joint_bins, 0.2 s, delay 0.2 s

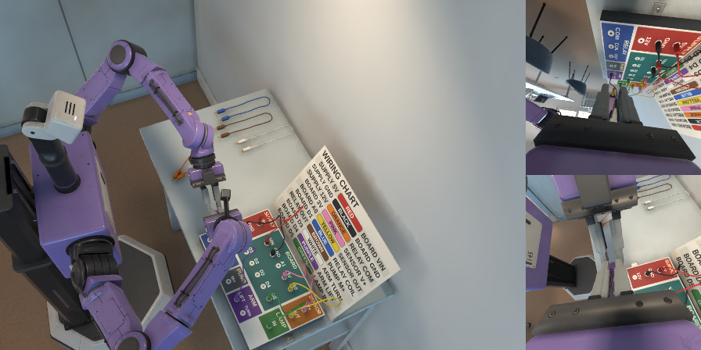R joints 150 70 52 113 -6 -85 151, 418 -178 210, 0 71 -71, 100 0 0, 10. L joints 132 18 71 99 -18 -46 -18, 418 -147 194, 0 -71 -71, 100 0 0, 18. Torso joints 554. Base. Camera 256 -811 1454, 22 49 -84, 95 -32 6

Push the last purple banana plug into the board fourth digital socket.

128 115 121 100 129 90 117 1 139 133 113 120 145 101 155 50 128 128 128 128
